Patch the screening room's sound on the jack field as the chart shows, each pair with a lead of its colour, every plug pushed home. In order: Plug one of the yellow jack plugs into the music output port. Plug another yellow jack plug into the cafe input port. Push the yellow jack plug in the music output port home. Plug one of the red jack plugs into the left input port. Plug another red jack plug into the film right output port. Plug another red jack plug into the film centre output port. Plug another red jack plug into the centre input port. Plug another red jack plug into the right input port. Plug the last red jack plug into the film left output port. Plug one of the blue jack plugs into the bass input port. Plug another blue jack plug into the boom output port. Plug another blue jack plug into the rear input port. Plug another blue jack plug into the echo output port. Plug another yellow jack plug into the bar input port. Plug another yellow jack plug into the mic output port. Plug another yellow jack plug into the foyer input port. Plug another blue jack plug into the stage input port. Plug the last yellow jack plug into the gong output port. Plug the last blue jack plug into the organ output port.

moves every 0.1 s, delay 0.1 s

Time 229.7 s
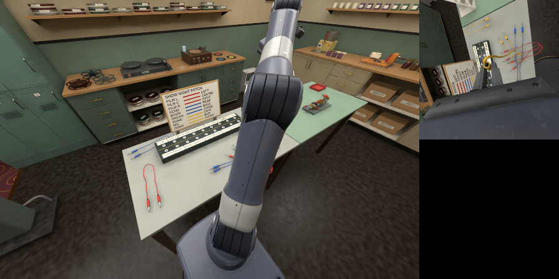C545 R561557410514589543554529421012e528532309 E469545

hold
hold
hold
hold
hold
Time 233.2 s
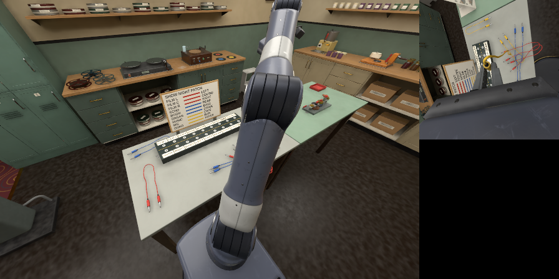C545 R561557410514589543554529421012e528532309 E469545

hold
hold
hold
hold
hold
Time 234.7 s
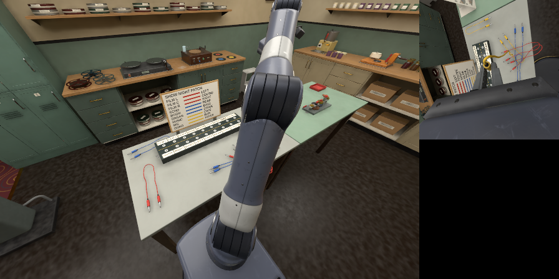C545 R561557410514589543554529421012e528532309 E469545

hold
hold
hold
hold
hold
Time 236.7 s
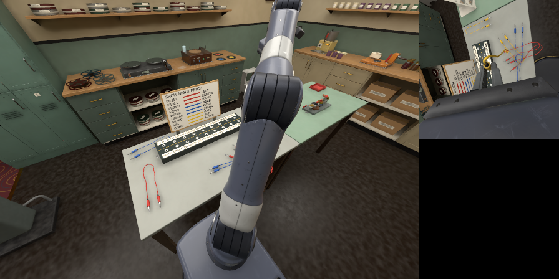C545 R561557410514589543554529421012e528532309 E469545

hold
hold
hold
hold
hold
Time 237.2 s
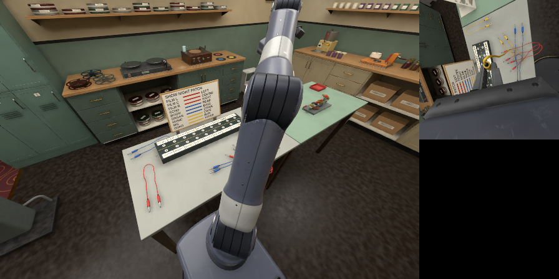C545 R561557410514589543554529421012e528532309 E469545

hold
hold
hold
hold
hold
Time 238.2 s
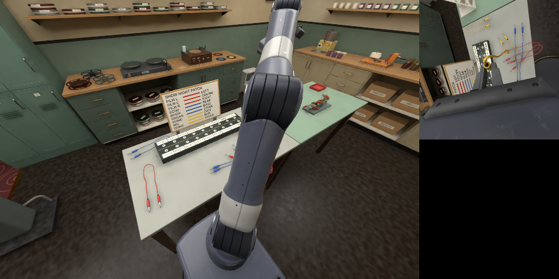C545 R561557410514589543554529421012e528532309 E469545

hold
hold
hold
hold
hold
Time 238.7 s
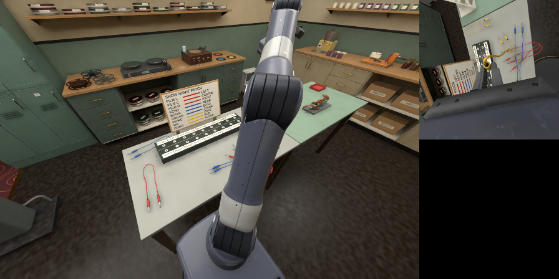C545 R561557410514589543554529421012e528532309 E469545

hold
hold
hold
hold
hold
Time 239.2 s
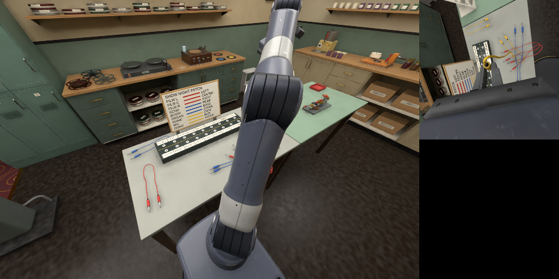C545 R561557410514589543554529421012e528532309 E469545

hold
hold
hold
hold
hold
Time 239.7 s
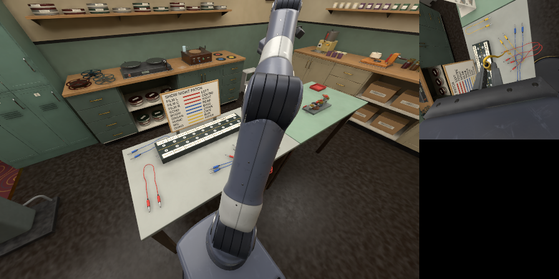C545 R561557410514589543554529421012e528532309 E469545

hold
hold
hold
hold
hold
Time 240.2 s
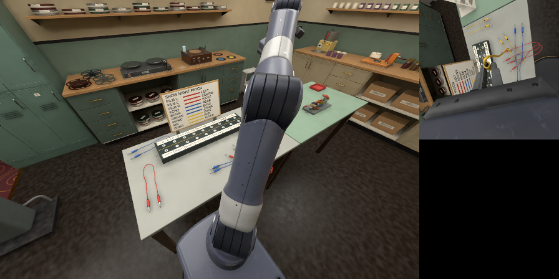C545 R561557410514589543554529421012e528532309 E469545

hold
hold
hold
hold
hold
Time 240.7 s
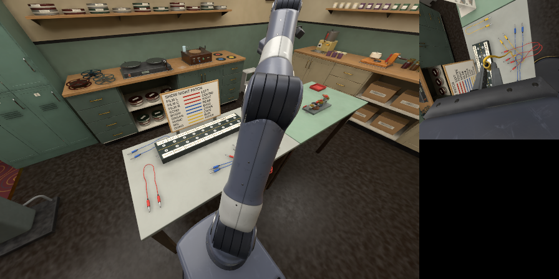C545 R561557410514589543554529421012e528532309 E469545

hold
hold
hold
hold
hold
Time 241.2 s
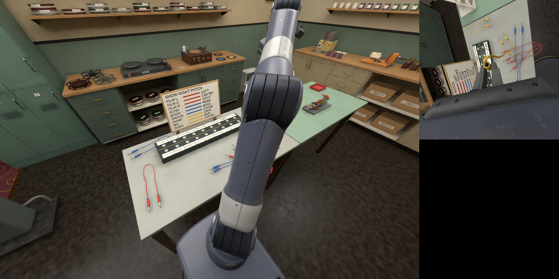C545 R561557410514589543554529421012e528532309 E469545

hold
hold
hold
hold
hold
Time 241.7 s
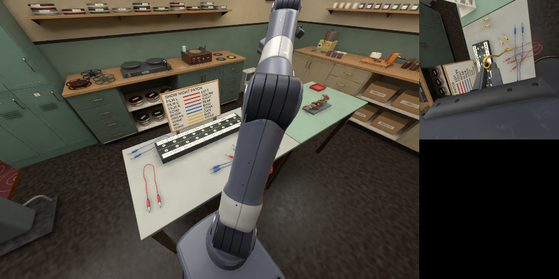C545 R561557410514589543554529421012e528532309 E469545

hold
hold
hold
hold
hold
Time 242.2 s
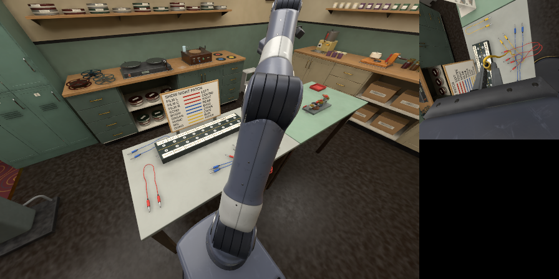C545 R561557410514589543554529421012e528532309 E469545

hold
hold
hold
hold
hold
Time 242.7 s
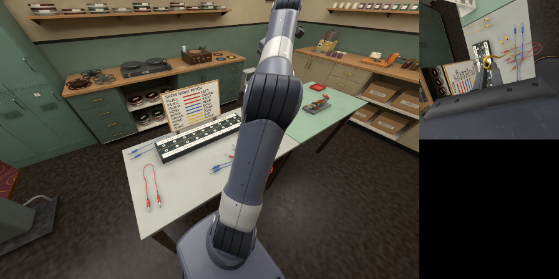C545 R561557410514589543554529421012e528532309 E469545

hold
hold
hold
hold
hold
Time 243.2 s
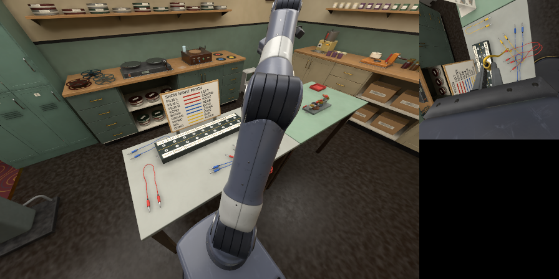C545 R561557410514589543554529421012e528532309 E469545

hold
hold
hold
hold
hold
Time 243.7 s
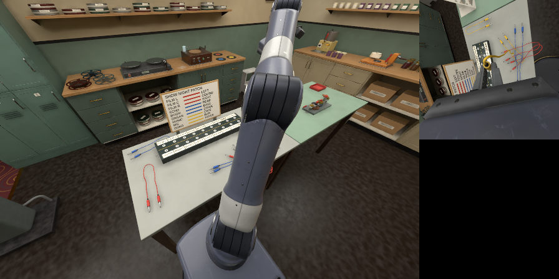C545 R561557410514589543554529421012e528532309 E469545

R494495497501497499500
R486490494502493498500
R473485488504488497500
R462483483505483496500
R454484478506480496500
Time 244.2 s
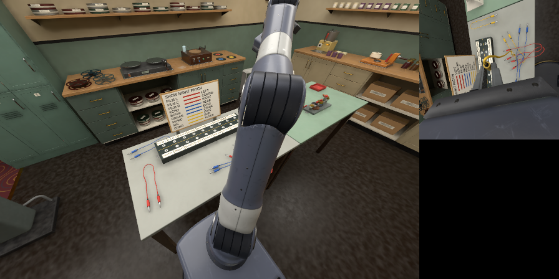C545 R553553407511587548566530431012e525530303 E469545

R450488477505479496500
R448491476505480496500
R447492477505480496500
R447493476506480496500
R447495476506480497500
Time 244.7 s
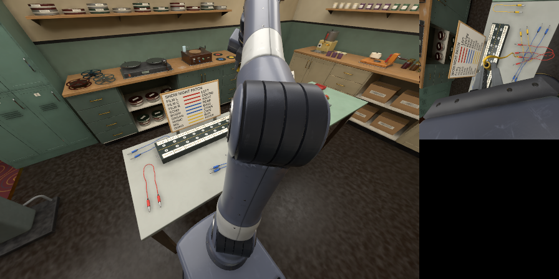C545 R525547395498581559589529464012e517524282 E469545

R447495476506479497500
R447496476507478497500
R447497475508478497500
R447497475508477497500
R449499475509477496500
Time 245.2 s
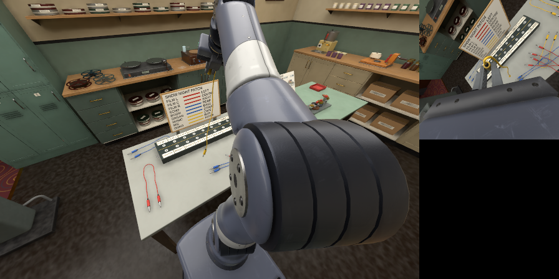C545 R496545381478573565597525505012e516524263 E469545

R452504475509477496500
R465516476506480497500
R482530481502486497500
R499543488497493496500
R513551493493499496500
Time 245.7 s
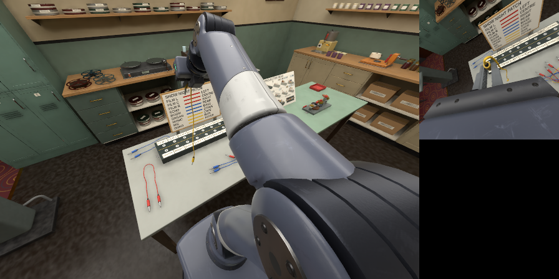C545 R478557369461570560590515540012e521527252 E469545

R521554497491503496500
R524554500490504496500
R526552502489505497500
R528552504488506497500
R528549507489506497500
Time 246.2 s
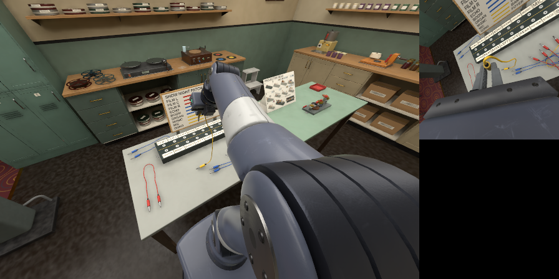C545 R491586368470582548594517531012e517526256 E469545

R529548512490505498500
R529540520493504498500
R527535529496503498500
R522528538498501498500
R517525545
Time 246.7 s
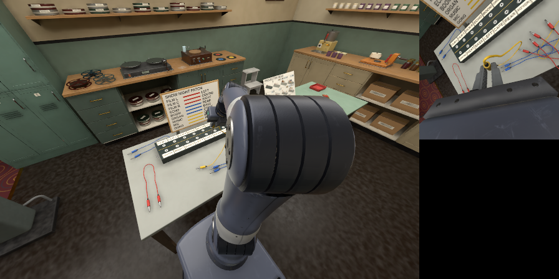C545 R505607381475588540596517523012e516524279 E469545

R513526547501499499500
R510528547501498499500
R508528547501497499500
R506529547501498499500
R506530546502498498500
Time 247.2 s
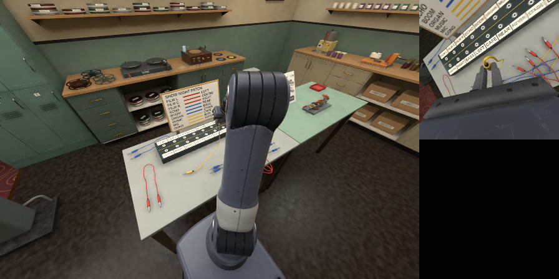C545 R511623406475589538595516526012e519532309 E469545

R506530547502498498500
R506529547503498499500
R506529548504498499500
R506528549506498499500
R505527549507498498500
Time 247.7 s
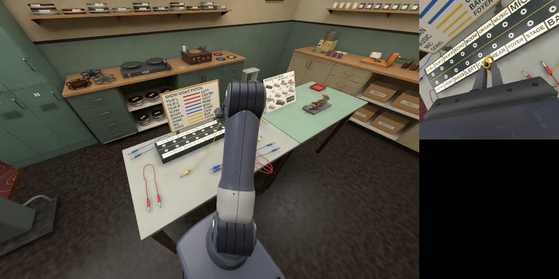C545 R514640432476587542594512531012e522548333 E469545

R506526549507498498500
R506525550508498498500
R507523550509498498500
R506521549510498498500
R505521541509499499500
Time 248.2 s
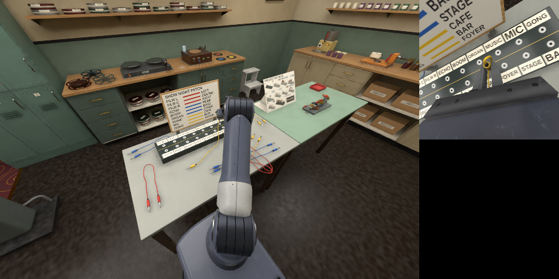C545 R518655459477582552593504536012e524571352 E469545

R503522529507500499500
R502520516
R500516506502500500500
R499508501
R499502500501500500500
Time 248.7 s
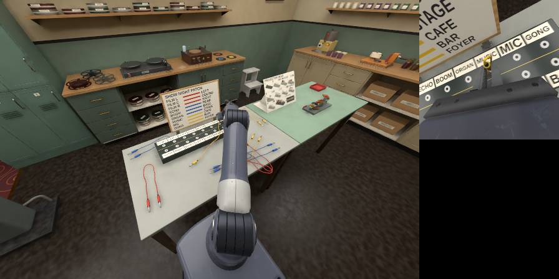C545 R519666468477579557593501536012e525584357 E469545

hold
R500499499
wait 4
R500498498
hold
hold
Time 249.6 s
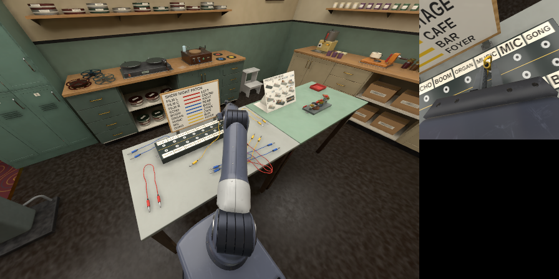C545 R519666468477578558593500536012e525583357 E469545

hold
R500499500
R499500501
R498501501501500500500
R499503500
R500504499
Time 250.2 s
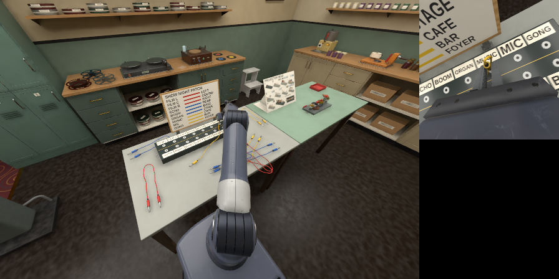C545 R519666469477578558593500536012e524584358 E469545

R500505499
R500505498
R500505499
R500504499
R500505499
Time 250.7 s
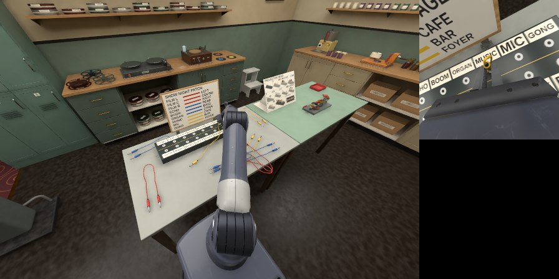C545 R519669469477578558593500536012e524586358 E469545

R500507499
R500508499
R500507499
R500507499
R500509499
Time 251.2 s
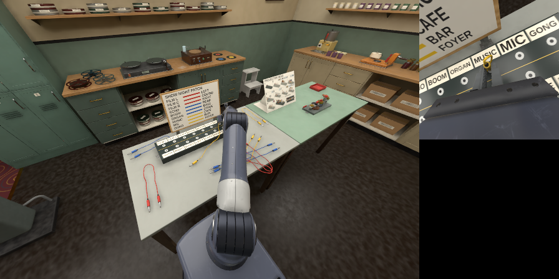C545 R519671469477578559593500536012e525587359 E469545

R500511499
R500513499
R500515499
R500513499
R499513499
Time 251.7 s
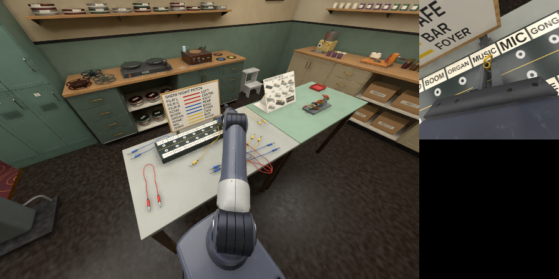C545 R519673469477577559593500536012e525589359 E469545

R499514499
R499513499
R499510499
R500508499
R500505499498500499500
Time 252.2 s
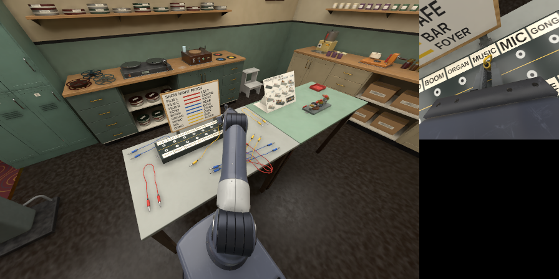C545 R519673469477577559593500536012e525588360 E469545

R500503499
R499501499
hold
hold
R500500499
R500499499499500500510
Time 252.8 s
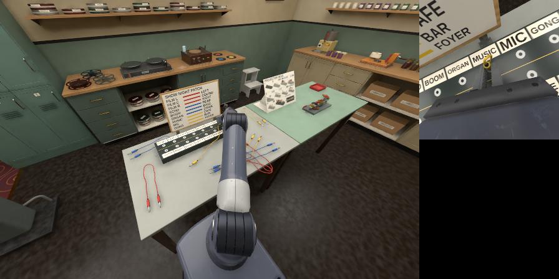C545 R519673469477578559593500536012e525588359 E469545

R500498499
R500498499500500499500
hold
hold
R500498499
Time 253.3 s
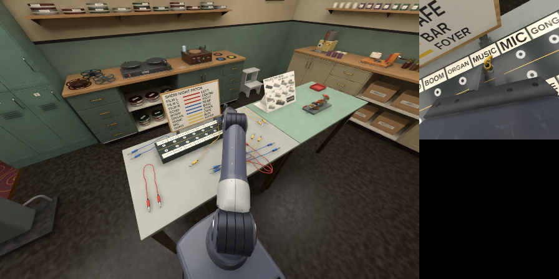C545 R519673468478578558593500536022e524588359 E469545

R500497499
R500496499
R500496499
hold
hold
R500499499500500500477
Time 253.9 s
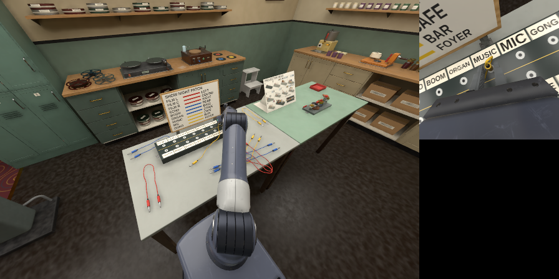C545 R519672469478578558593500536022e524588359 E469545

hold
hold
hold
hold
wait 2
R500498499498500500500
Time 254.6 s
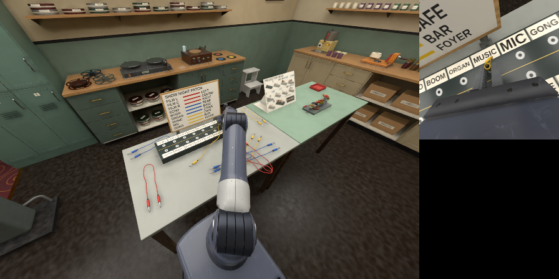C545 R519672469478578558593500536012e524588359 E469545

hold
R500499499
R500501499
R500503499
R500506499
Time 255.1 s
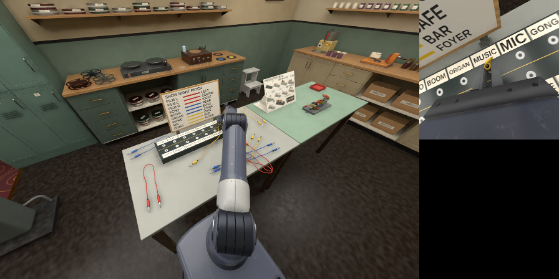C545 R519672469478579557593500536012e524589359 E469545

R500508499
R500511499499500499500
R500513499
R500511499
R500508499
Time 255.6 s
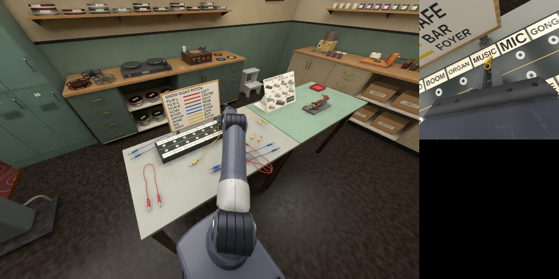C545 R519673469478579558593500536013e524589360 E469545

R500505499
R500503499
R500500499
hold
hold
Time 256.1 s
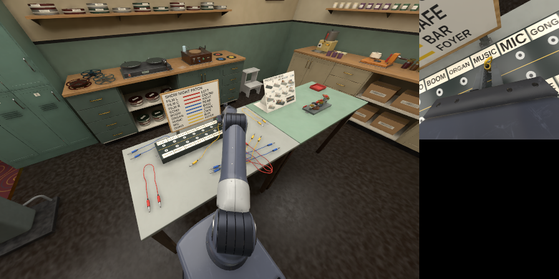C545 R519672469478579557593500536012e524589359 E469545

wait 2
R500504499
R500507499
R500510499
R500513499
R500514499499500500500
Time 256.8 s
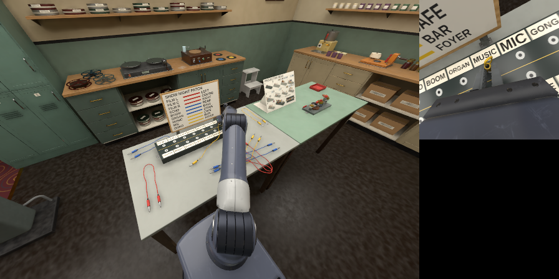C545 R519673469478579557593500536012e524589360 E469545

R500515498
R500516498
R500517498
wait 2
R499513498
R499510498
